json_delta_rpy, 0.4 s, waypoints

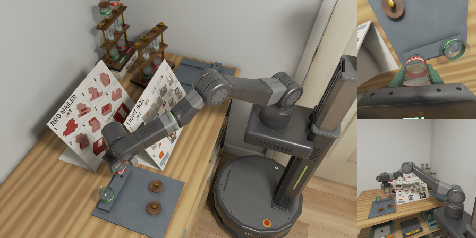R 618 504 111, 13 -4 -99, 25 97 0, 54. Base. Camera 162 1042 1165, 22 -61 -76, -94 -34 0

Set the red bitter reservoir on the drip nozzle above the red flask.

{"arm": {"position": {"x": -7.1, "y": -17.8, "z": 158.6}, "rotation": {"roll": 0.0, "pitch": -0.1, "yaw": 0.0}, "grip": 0.40}, "base": {"forward": -0.1, "left": 0.0, "turn_left": 0.0}}
